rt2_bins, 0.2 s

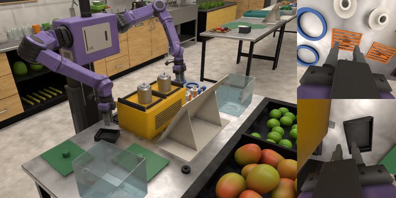R 405 -222 68, 0 0 -100, 45 -89 0, 26. L 422 432 68, 13 1 -99, 4 -100 0, 40. Base. Camera 1255 -886 718, -58 68 -45, 77 64 -4

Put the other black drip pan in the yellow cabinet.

0 128 127 114 128 128 128 184 128 128 128 128 128 128 147 128 128 128
